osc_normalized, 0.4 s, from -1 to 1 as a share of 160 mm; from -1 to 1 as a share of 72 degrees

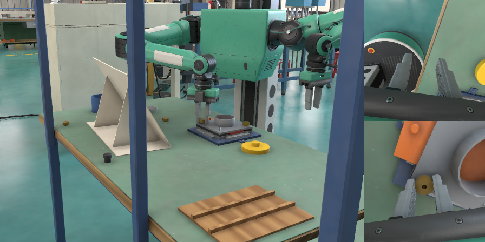R 462 67 834, 0 0 -100, -21 98 0, 24. L 342 437 919, -1 -2 -100, 96 -29 0, 35. Base. Camera 1730 880 1262, -78 -56 -28, -58 81 1

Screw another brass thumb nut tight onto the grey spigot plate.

[0.000, 0.000, 0.000, -0.001, 0.000, -0.699, 1.00, 0.000, 0.000, 0.000, 0.000, 0.000, 0.000, 0.36, 0.000, 0.000, 0.000]
